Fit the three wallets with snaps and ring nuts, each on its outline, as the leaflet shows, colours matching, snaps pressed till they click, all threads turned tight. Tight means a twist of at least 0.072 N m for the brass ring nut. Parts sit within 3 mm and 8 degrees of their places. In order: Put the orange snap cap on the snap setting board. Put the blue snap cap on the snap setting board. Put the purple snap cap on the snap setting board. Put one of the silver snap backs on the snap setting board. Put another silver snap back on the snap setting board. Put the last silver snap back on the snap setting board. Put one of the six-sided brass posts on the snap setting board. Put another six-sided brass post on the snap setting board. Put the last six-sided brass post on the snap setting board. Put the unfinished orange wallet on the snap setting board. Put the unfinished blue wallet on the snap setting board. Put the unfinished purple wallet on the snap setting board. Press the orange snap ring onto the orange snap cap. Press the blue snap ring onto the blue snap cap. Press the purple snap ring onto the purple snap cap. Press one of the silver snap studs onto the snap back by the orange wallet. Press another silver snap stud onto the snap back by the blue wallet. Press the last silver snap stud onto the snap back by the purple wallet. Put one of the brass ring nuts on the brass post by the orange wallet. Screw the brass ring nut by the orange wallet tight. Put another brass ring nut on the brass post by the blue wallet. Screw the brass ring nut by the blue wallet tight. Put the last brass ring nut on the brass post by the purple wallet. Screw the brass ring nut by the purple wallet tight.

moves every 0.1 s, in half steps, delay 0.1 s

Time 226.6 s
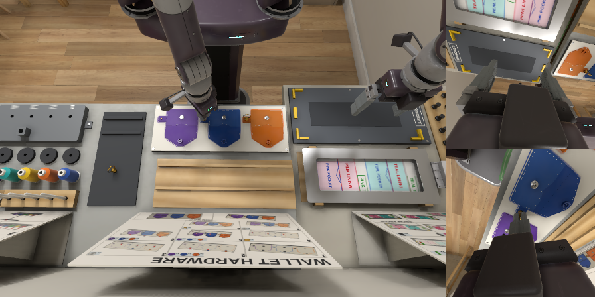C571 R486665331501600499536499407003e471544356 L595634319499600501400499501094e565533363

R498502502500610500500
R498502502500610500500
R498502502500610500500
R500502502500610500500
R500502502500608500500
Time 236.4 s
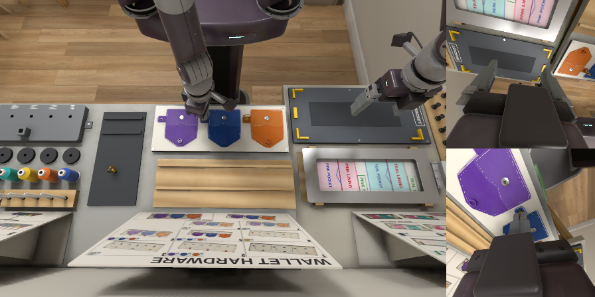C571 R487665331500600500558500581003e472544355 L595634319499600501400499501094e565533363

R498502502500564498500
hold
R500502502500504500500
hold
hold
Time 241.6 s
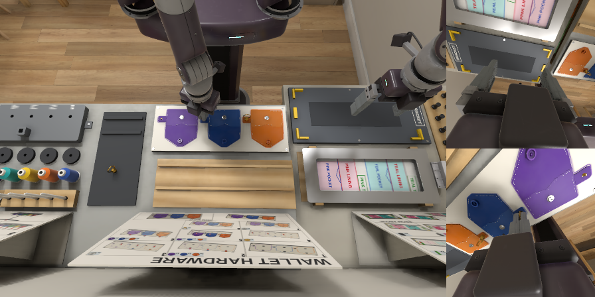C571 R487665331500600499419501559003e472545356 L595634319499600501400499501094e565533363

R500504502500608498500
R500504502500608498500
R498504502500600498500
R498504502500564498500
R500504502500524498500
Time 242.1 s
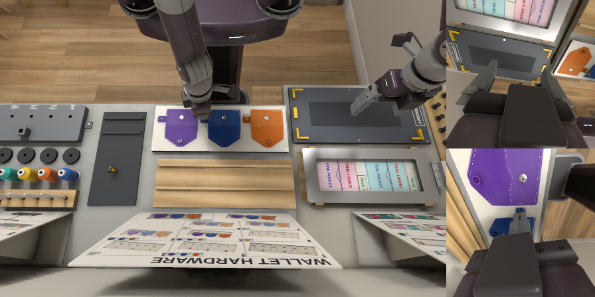C571 R486665331500600499499501600003e472545356 L595634319499600501400499501094e565533363

hold
hold
R498498502500500500500
hold
hold
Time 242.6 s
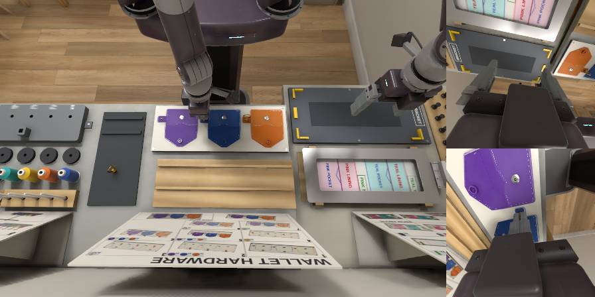C571 R486665331500600499504501600003e472544356 L595634319499600501400499501094e565533363

hold
R498500502500500500513
hold
hold
hold
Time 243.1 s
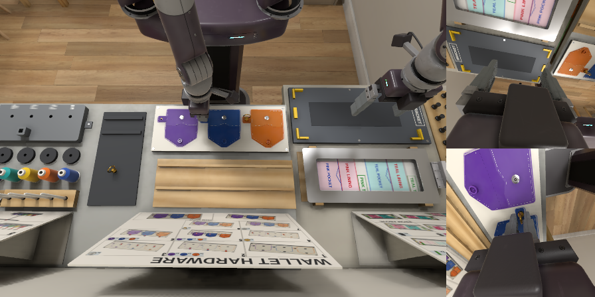C571 R486665331500600500504500600016e472545355 L595634319499600501400499501094e565533363

R498496502
R500484502
R498470500
R471472485
R439484465
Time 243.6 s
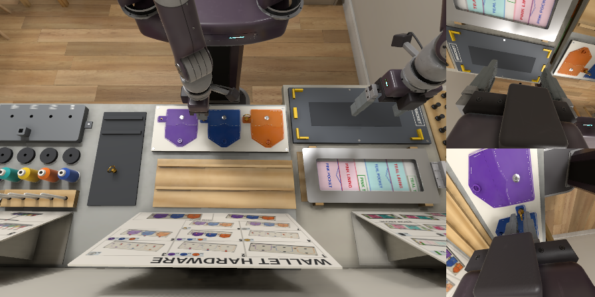C571 R484661329500600499504501600016e469541357 L595634319499600501400499501094e565533363

R418494451500492500500
R410498444500482500500
R408498444500468500500
R406498446498454500500
R406500446498446502500
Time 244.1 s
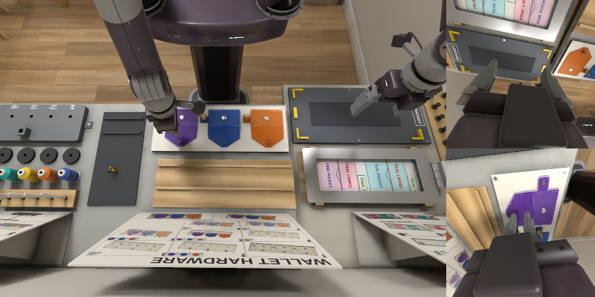C571 R461660315501600500481500598016e454543350 L595634319499600501400499501094e565533363

R406500444498446502500
R406500444500446502500
R406500444500444502500
R406500444498444502500
R406498444498446502500
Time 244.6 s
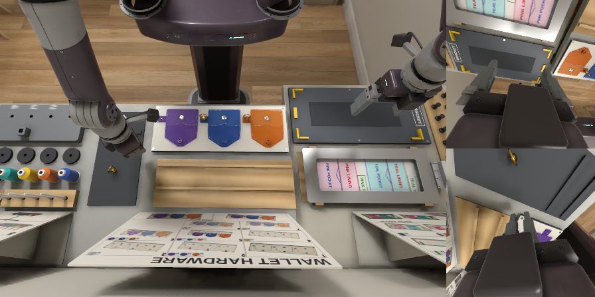C571 R437660299501600500435501576016e440548342 L595634319499600501400499501094e565533363

R412498448498456502500
R422500455500468502500
R446508469500482502500
R473514484
R490512495
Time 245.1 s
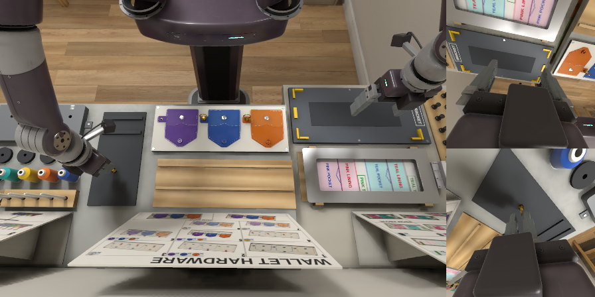C571 R420662289500600500418500558016e431555337 L595634319500600501400500501094e565533363

hold
hold
hold
hold
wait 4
R502502504500502500495
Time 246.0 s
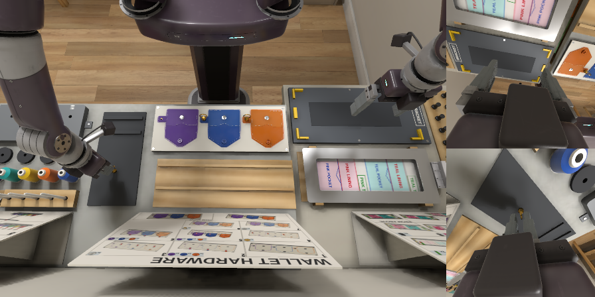C571 R420662289500600500418500558016e431556337 L595634319500600501400499501094e565533363

R503506506498504498500
R501514506498504498500
R500520504500502500500
R500520502
R500514502
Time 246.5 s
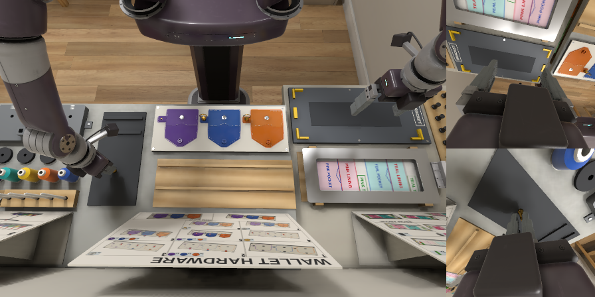C571 R420666289500600500420501560011e431558336 L595634319500600501400500501094e565533363

R500506502
R500502502
hold
R500498502500500500489
hold
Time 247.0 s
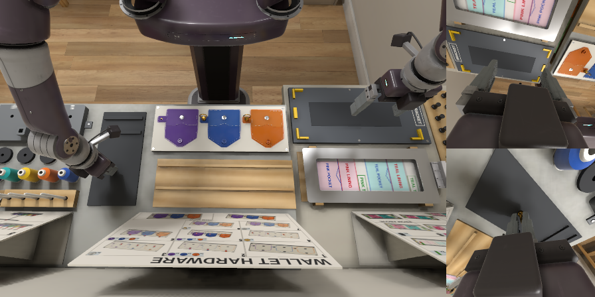C571 R420668289500600500420500560003e430559335 L595634319500600501400500501094e565533363

hold
hold
hold
hold
R500494502
R500488502
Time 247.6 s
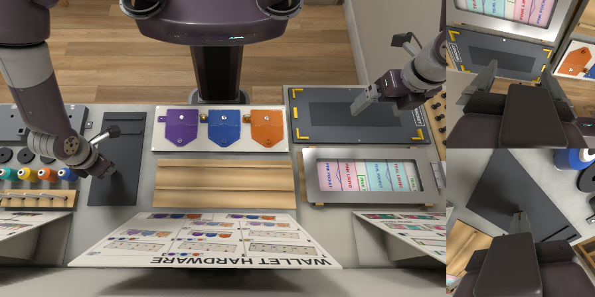C571 R420667289500600500420500560003e431559335 L595634319500600501400500501094e565533363

R500482502
R502474504500498500500
R507470513500484500500
R514468521500466498500
R522472530500442498500
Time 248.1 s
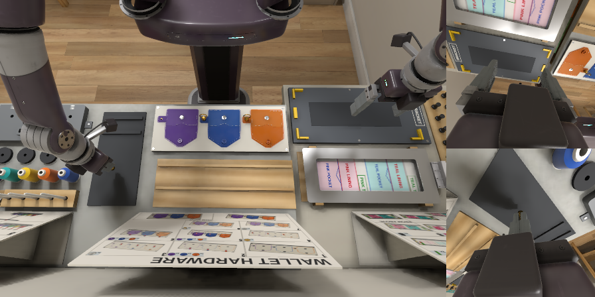C571 R422661291501600499413501549003e432553339 L595634319500600501400500501094e565533363

R527476538500422500500
R530484543500414500500
R532490543500410500500
R532494545502410500500
R530496545500410500500
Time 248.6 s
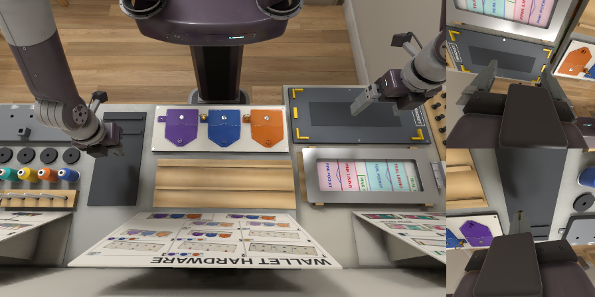C571 R431657303500600499407500464003e437546345 L595634319500600501400500501094e565533363

R530498545500410500500
R530498543500410500500
R532498545500410500500
R532498543500412500500
R532500543502412500500
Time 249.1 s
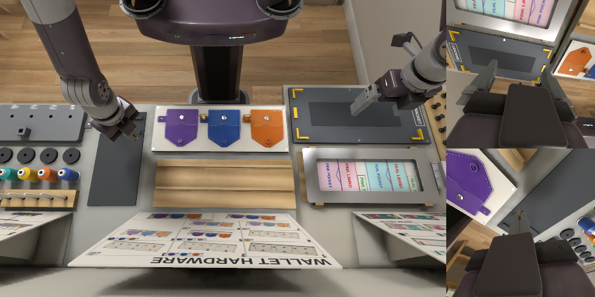C571 R439657314500600499457499410003e442541351 L595634319500600501400500501094e565533363

R532500545502412498500
R532498545500410498500
R530498545500410498500
R530500543500412500500
R529502541500412500500
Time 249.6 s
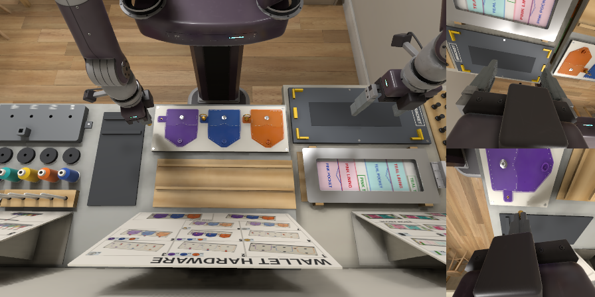C571 R448657325500600499539499408003e447538357 L595634319500600501400500501094e565533363

R525506534500410498500
R520512526500414498500
R511518517500432500500
R503518508500454500500
R500514504500478498500
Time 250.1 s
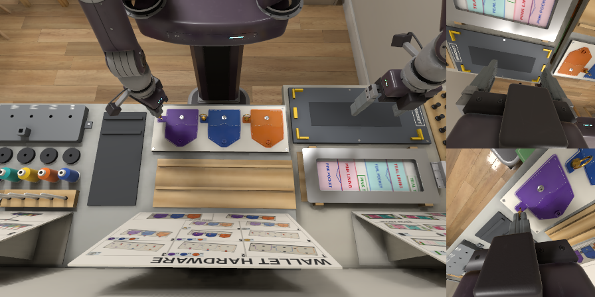C571 R452661331500600499588500453003e450539357 L595634319499600501400499501094e565533363

R498510502
R498504502498500500500
hold
hold
hold
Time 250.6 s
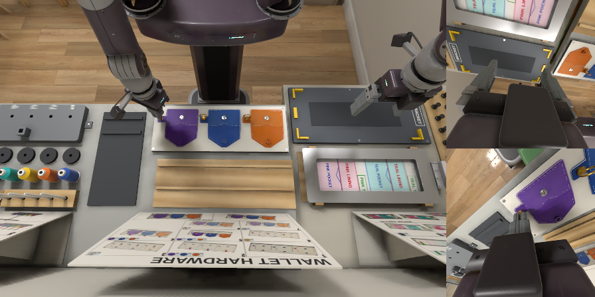C571 R452662331501600499589499455003e450540356 L595634319499600501400499501094e565533363

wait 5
R500502502500498500500
R498506502
R498506502
R498504502
R500504502
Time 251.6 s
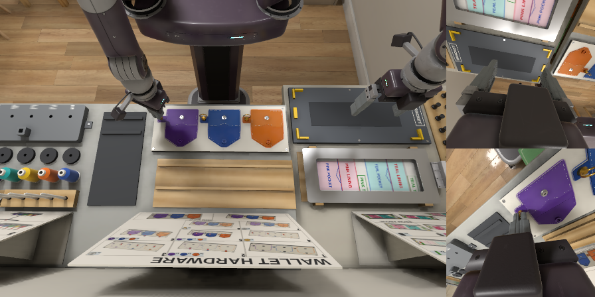C571 R452664331500600499590499456003e450541355 L595634319499600501400499501094e565533363

R500504502
R500504504
hold
R498502502
hold
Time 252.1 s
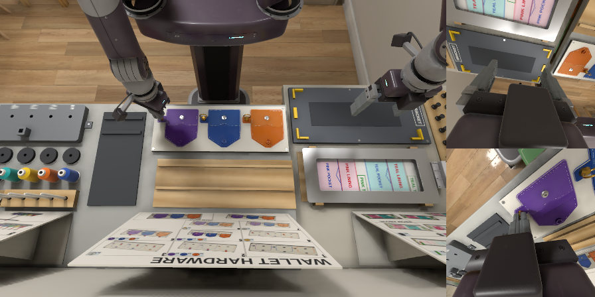C571 R452665331500600499590499456003e450542354 L595634319499600501400499501094e565533363

hold
R498500502500544500500
R498500502500588500500
R500502502500604500500
R500502502500604500500
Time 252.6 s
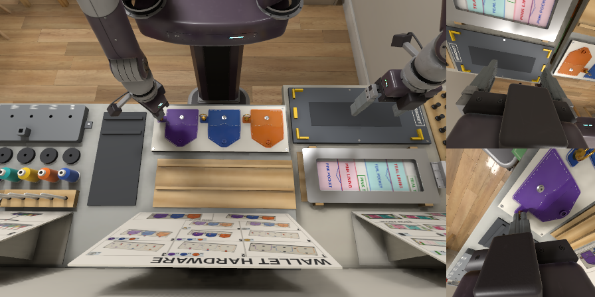C571 R452665331500600499556499417003e450542354 L595634319499600501400499501094e565533363

R500500502500604500500
R500500502500604500500
R500502502500604500500
R498502502500606498500
R498500502500606498500
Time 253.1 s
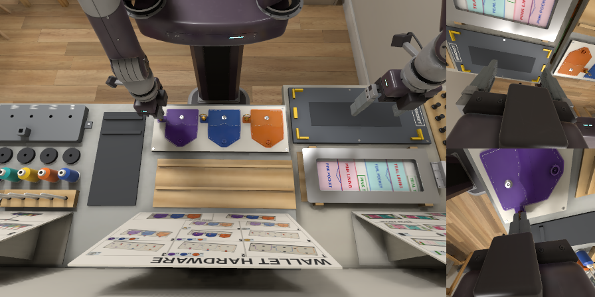C571 R452665331500600499472499404003e450542354 L595634319499600501400499501094e565533363

R500500502500606500500
R500502502500604500500
R500502502500604500500
R500500502500604498500
R500500500500604498500
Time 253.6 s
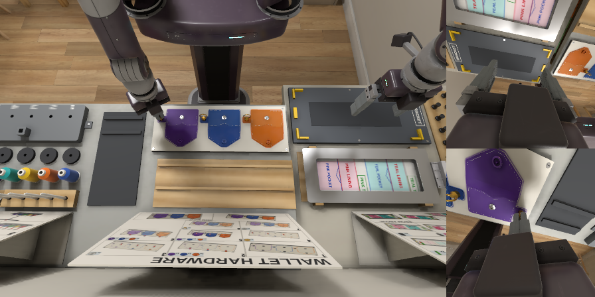C571 R452665331500600499402500480003e450542354 L595634319499600501400499501094e565533363

R498502500500604500500
R500502502500606500500
R500500502500604500500
R500500502500604500500
R498502502500604500500
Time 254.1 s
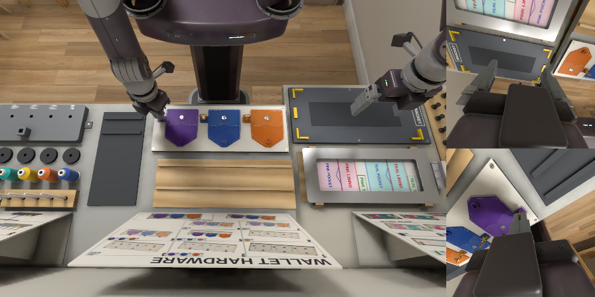C571 R452665331500600500429500570003e450542353 L595634319499600501400499501094e565533363

R498502502498604500500
R500500502498604500500
R500500502500604500500
R498502502500606500500
R498502502500606500500
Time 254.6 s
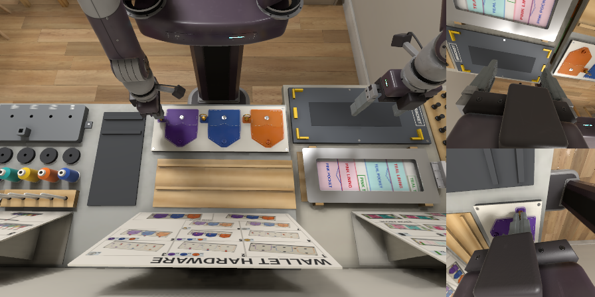C571 R453665331500600499509501600003e450542353 L595634319499600501400499501094e565533363

R498500502500604500500
R498500502500604500500
R498502502500604500500
R500502502500598500500
R500500502500562500500
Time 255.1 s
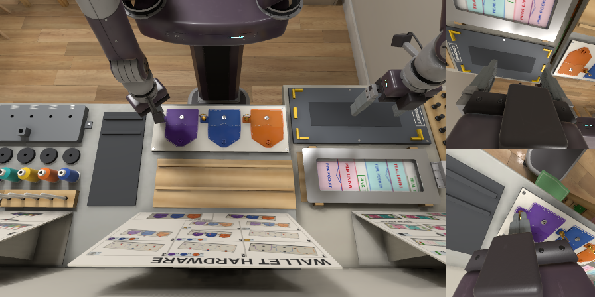C571 R452665331501600499588500548003e450542353 L595634319499600501400499501094e565533363

hold
hold
hold
R500502502498500500529
hold
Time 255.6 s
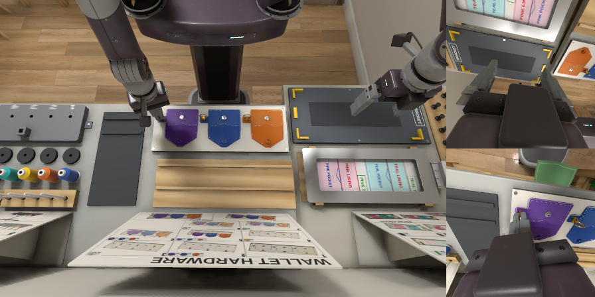C571 R452665331500600499595500531021e450542353 L595634319499600501400499501094e565533363

R500500502500498500500
hold
R498498502500476500500
R498498502500432500500
R498498502500400500500
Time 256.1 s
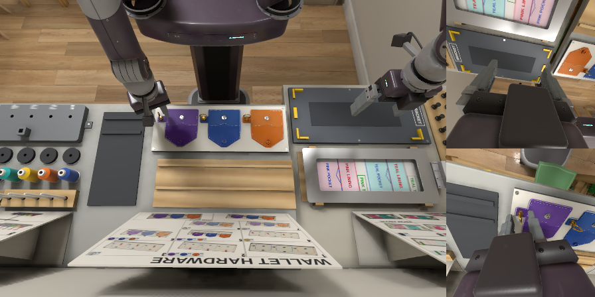C571 R452665331500600499585500553032e450542353 L595634319499600501400499501094e565533363

R500496502500392500500
R500498502500392498500
R498498502500390498500
R498498502500390500500
R500498502500390500500
